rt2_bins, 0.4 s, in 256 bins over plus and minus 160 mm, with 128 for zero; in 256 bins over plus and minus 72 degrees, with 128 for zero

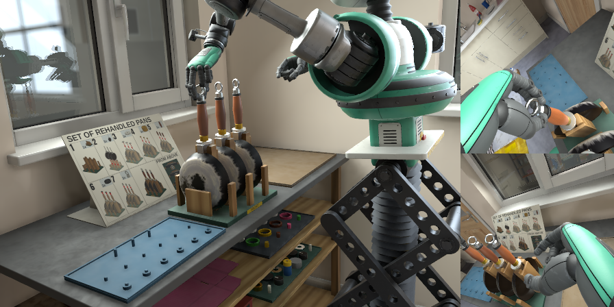R 389 -182 383, 1 88 -47, 100 -2 0, 21, tips 14 22 125, 15 72 126, 6 43 74, -10 40 66, -22 39 59. L 470 200 361, 0 0 -100, -5 -100 0, 13, tips 16 -33 123, 24 -61 125, 6 -62 124, -10 -40 59, -21 -40 53. Base. Camera -275 1145 490, 55 -80 -25, -83 -56 -6

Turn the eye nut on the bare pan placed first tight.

0 128 128 128 128 128 128 199 128 128 128 128 128 128 128 128 128 128 128 128 128 128 128 128 128 127 128 128 58 255 128 129 129 128 126 128 128 126 128 128 128 128 128 127 126 128 128 128
